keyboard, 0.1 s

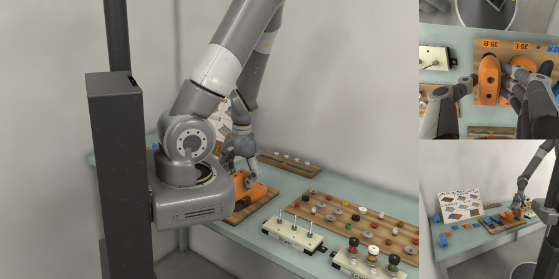R 102 593 1078, -1 100 1, -77 -1 64, 45, tips 0 -34 175, 30 31 177, 0 34 178, -30 35 178. Base. Camera 709, 0 38 92, 100 -1 0

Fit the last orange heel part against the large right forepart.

> f8 x15
